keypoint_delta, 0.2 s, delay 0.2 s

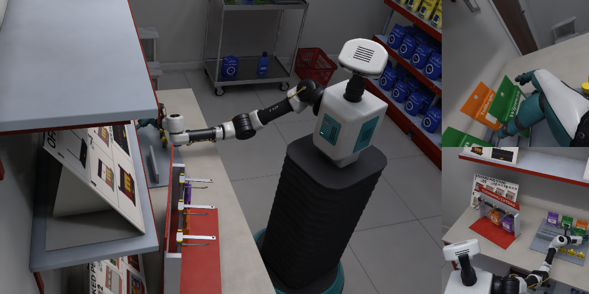R -296 1127 1450, -90 39 -21, -23 0 97, 96, tips 15 -12 123, 24 106 124, 6 107 125, -10 41 66, -21 39 60. Base. Camera 1226, 6 65 76, 100 -10 0

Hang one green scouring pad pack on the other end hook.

R496501499i500500500m500500500r500500500l500500500 B500500500
